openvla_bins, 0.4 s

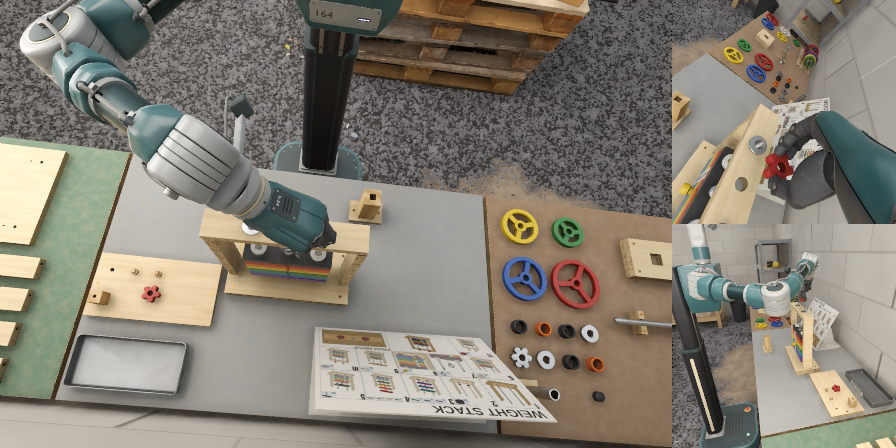R -56 15 567, -7 40 91, 99 17 1, 25, tips 15 27 124, 23 64 125, 6 71 125, -10 43 56, -22 42 51. Base. Camera 933, 10 -34 -93

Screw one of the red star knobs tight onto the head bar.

154 119 142 130 117 100 26 128 128 128 128 128 128 128 128 128 128 128 128 128 128 128 128 128 128
